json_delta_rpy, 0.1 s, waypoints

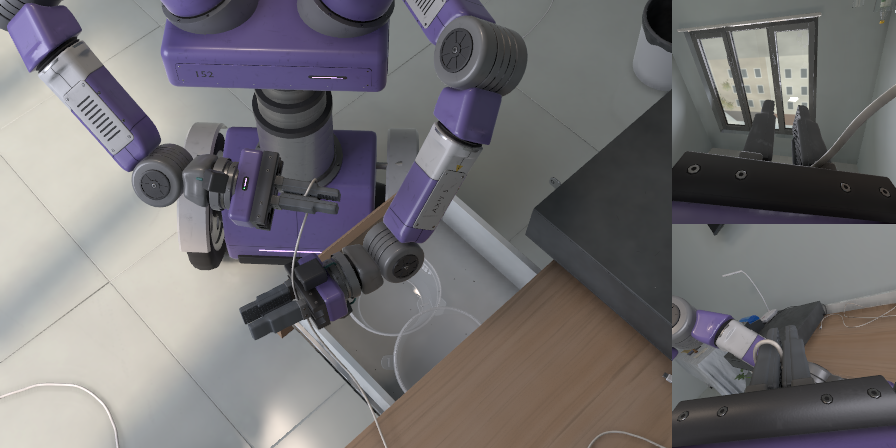R 513 122 412, 14 99 0, 94 -13 -31, 6. L 618 18 258, 52 -85 0, 82 50 27, 22. Camera 1111 191 1410, -49 -5 -87, -6 100 -3

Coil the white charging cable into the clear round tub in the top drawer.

{"right": {"position": {"x": -3.1, "y": 0.6, "z": 1.2}, "rotation": {"roll": 6.9, "pitch": 38.3, "yaw": 2.6}, "grip": 0.00}, "left": {"position": {"x": 3.7, "y": 0.9, "z": -4.7}, "rotation": {"roll": -0.3, "pitch": 0.1, "yaw": 0.1}}}
